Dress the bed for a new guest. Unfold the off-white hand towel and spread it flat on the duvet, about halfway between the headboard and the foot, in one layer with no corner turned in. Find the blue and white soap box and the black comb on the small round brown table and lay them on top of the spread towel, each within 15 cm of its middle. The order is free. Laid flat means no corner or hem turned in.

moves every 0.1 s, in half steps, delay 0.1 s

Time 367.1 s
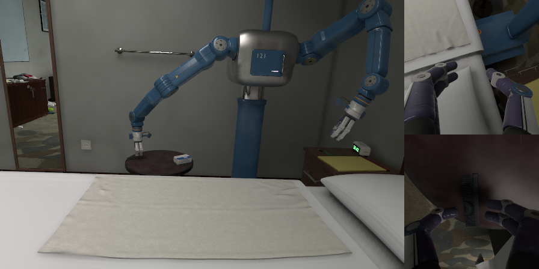C516 R410646633500600500537500407044t500469630i512530630m488530631e457537596 L640570517459590517532497595052t500535645i512466647m488467647e671446551

hold
hold
hold
R498502504
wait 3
R498520504
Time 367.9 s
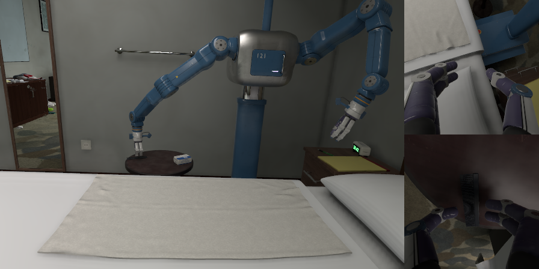C516 R410646633499600500537501407044t500469630i512530630m488530631e457537596 L640570517459590517532497595052t500535645i512466647m488467647e671446551

R498536504
R500540504
R498530504
R498520504
R500518502
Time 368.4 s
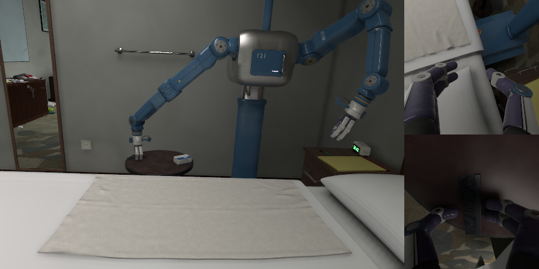C516 R410652633500600500537500407044t500469629i512530630m488530630e461543602 L640570517459590517532497595052t500535645i512466647m488467647e671446551

R500518502
Ri500500502m500501502
hold
Ri500500503
Rt500506501i500496502m500496502
hold
Rt500505501
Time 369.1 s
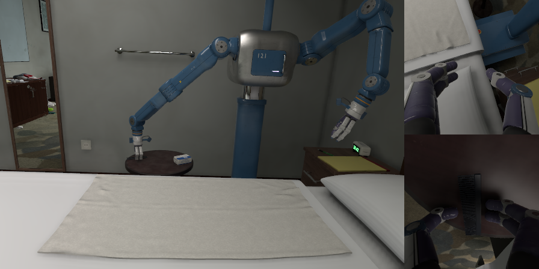C516 R410652633499600500537500407043t500470629i512530629m488529629e461543604 L640570517459590517532497595052t500535645i512466647m488467647e671446551

Ri500496502m500496502
Rt500502501
Ri500496501m500496501
Rt500497501i500496501m500496501
Ri500496501m500496501
Rm500496501
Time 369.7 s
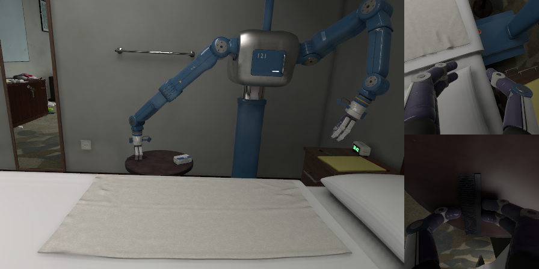C516 R410652633499600500536500407033t500474628i512524629m488523629e461543604 L640570517459590517532497595052t500535645i512466647m488467647e671446551

Ri500497501m500496501
Ri500497501
Ri500497502m500497502
Rt500502501i500501501m500501501
Rt500504500i500500501m500499501
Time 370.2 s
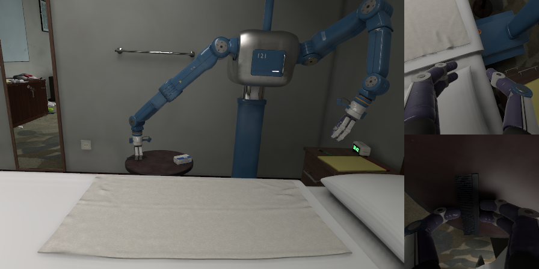C516 R410652633499600500536500407030t500473628i512521629m488519629e461543603 L640570517459590517532497595052t500535645i512466647m488467647e671446551

Rt500505500i500499501
hold
hold
hold
R502508502
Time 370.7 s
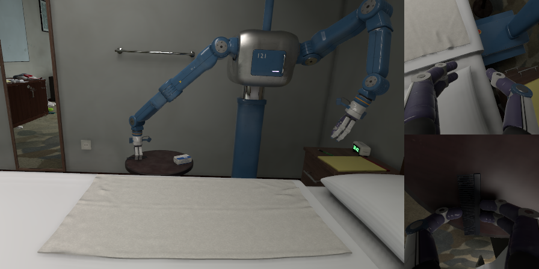C516 R410652633499600500536501407028t500476628i512521629m488520629e461543604 L640570517459590517532497595052t500535645i512466647m488467647e671446551

R502500502
R500492504m500497500
R500486504t500503500i500498500
R500482504m500496499
R500480502t500503499i500498500
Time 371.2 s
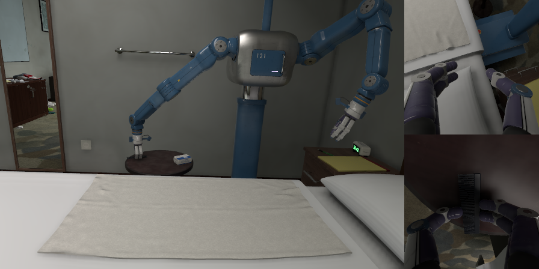C516 R410650633499600500537501407026t500477629i512520630m488519630e460541600 L640570517459590517532497595052t500535645i512466647m488467647e671446551

R500476502m500496499
R500468504t500504499
R500458504
R500456504
R502470504
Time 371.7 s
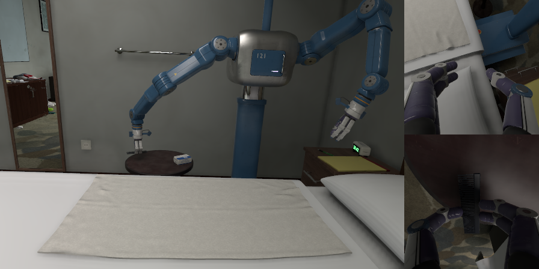C516 R410641633499600500536501407026t500477630i512520630m488519631e455534594 L640570517459590517532497595052t500535645i512466647m488467647e671446551

hold
hold
hold
hold
hold
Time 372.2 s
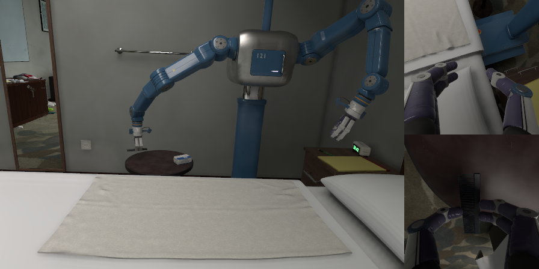C516 R410638633499600500537501407026t500477630i512520630m488519631e452529592 L640570517459590517532497595052t500535645i512466647m488467647e671446551

R500504502
hold
hold
hold
R496502481496502498500
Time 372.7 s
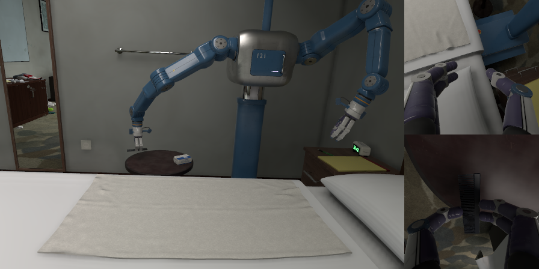C516 R410638633499600500537501407026t500477630i512520630m488519631e452529592 L640570517459590517532497595052t500535645i512466647m488467647e671446551

R491500457495504495500
R486496428491504493500
R485494410489506489500t500504498m500495498
R485488402489508489500
R486484400489508489500
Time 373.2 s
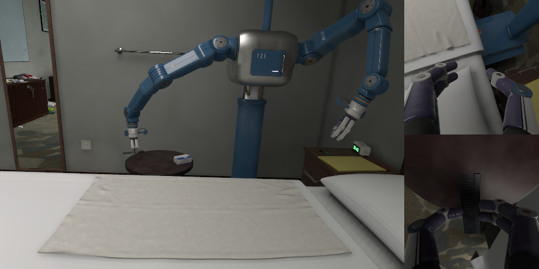C516 R408637617505600494533493406026t500477630i512520630m488519631e451525589 L640570517459590517532497595052t500535645i512466647m488467647e671446551

R486478398489508489500
R486474400489510487500
R489472402491512487500
R490468400493512487500
R494468401495512487500
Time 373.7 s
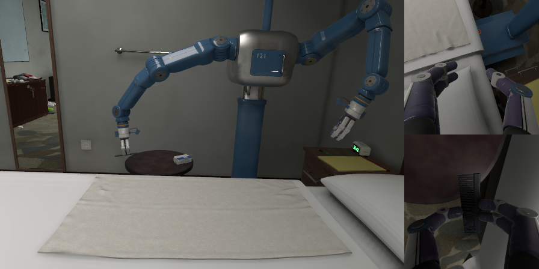C516 R405631590514598485523482404026t500477630i512520630m488519631e448515585 L640570517459590517532497595052t500535645i512466647m488467647e671446551

R496466401495514487500
R502466402499516488500
R508466400503516488500
R512466399505514489500
R518468399507514489500
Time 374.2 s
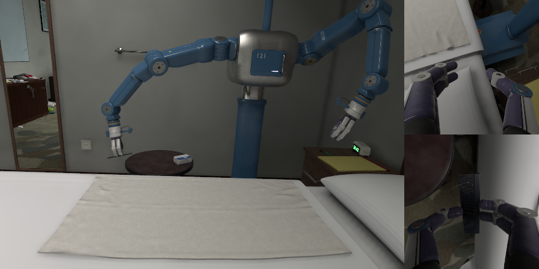C516 R404622564522596483508481402026t500477630i512520630m488519631e447509580 L640570517459590517532497595052t500535645i512466647m488467647e671446551

R526470402509514493500i500499500
R532472401511514495500
R538474404510512497500
R542478404510510499500
R547480407510508503500
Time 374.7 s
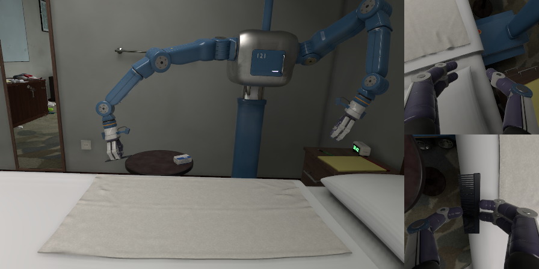C516 R411616538525596489496489401026t500477630i512520631m488519631e451505570 L640570517459590517532497595052t500535645i512466647m488467647e671446551

R551482407509508505500
R557484412509506505500
R560486415509504507500
R564488419509502509500
R570488422507502509500
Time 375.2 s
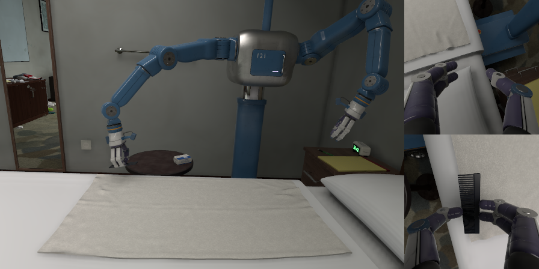C516 R424614513521598496492498400026t500477630i512520631m488519631e458501556 L640570517459590517532497595052t500535645i512466647m488467647e671446551

R573490428505500511500
R579492429503500510500
R580494435503498510500
R584496437503496510500
R587498446501496510500
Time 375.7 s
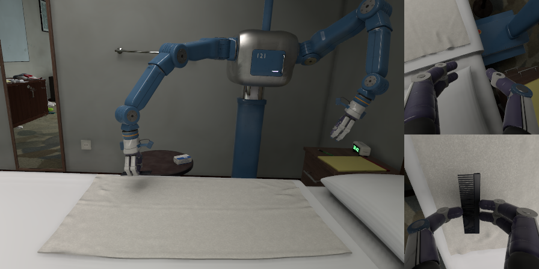C516 R443613493512599501493502400026t500477630i512520631m488519631e471499543 L640570517459590517532497595052t500535645i512466647m488467647e671446551

R592500451501496510500
R594502457499494510500
R595504463499494510500
R599506467497494510500
R596506473497492508500
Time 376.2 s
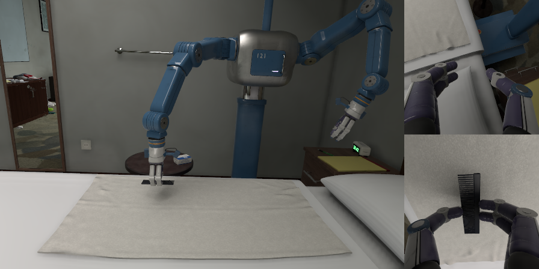C516 R467615479503600502498502400026t500477630i512520631m488519631e486497533 L640570517459590517532497595052t500535645i512466647m488467647e671446551

R581506483497492506500
R561506493
R534512498498498502500
R516520502
R507532505500500500500
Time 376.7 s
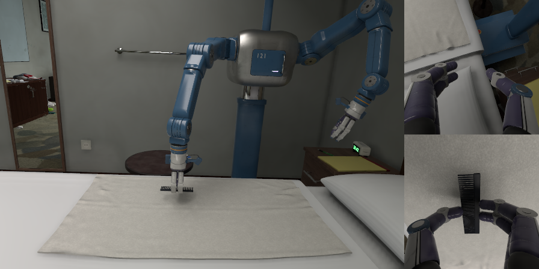C516 R483619474499600500502500400026t500477630i512520631m488519631e498497529 L640570517459590517532497595052t500535645i512466647m488467647e671446551

R507540507
R507536509
R505522513
R502508514
R500502514
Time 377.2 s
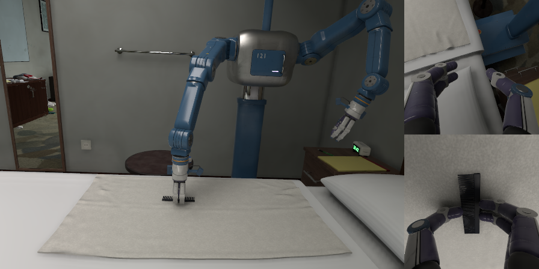C516 R485628473500600501502501400026t500477630i512520631m488519631e501510530 L640570517459590517532497595052t500535645i512466647m488467647e671446551

R501498512
hold
hold
hold
R502494520502500500500t500503498m500496498
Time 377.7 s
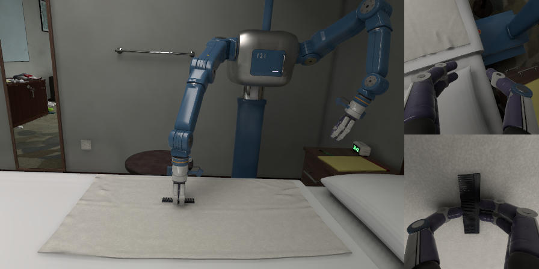C516 R484629472500600500503500400026t500477630i512520631m488519631e501511531 L640570517459590517532497595052t500535645i512466647m488467647e671446551

R503496523t500501499i500499500m500499499
R503498523t500499500i500501500m500501500
Rt500496500i500504500m500503500
Rt500494500i500506500m500506500
Rt500490500i500511500m500512500
